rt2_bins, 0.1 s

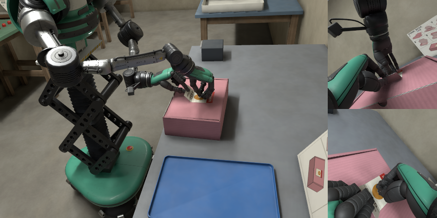R 593 -172 892, -3 7 -100, 86 51 1, 0, tips 14 41 122, 22 48 125, 3 47 123, -12 50 121, -28 53 109. L 537 -174 906, 80 -1 -60, -60 -10 -80, 0, tips 16 -41 124, 17 -51 125, 7 -45 63, -10 -43 56, -22 -42 51. Base. Camera 728 -1054 1442, -26 79 -56, 96 24 -10

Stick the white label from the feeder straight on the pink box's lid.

0 128 128 128 128 128 128 255 129 133 124 127 125 126 128 126 127 128 128 128 128 128 128 128 128 128 128 128 128 255 127 132 129 127 124 129 128 128 128 128 128 128 128 128 128 128 128 128
